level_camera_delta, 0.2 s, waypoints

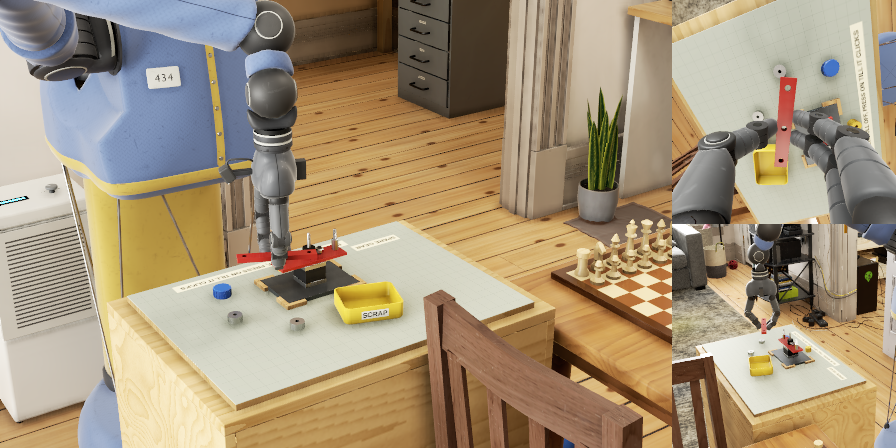R -106 768 1617, -1 100 0, -18 0 98, 14, tips 0 -19 177, 15 18 178, -15 17 178. Camera 894, -1 41 91, 100 1 0

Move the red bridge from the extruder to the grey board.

R488521475499522500486t500512496i500493497m500488496
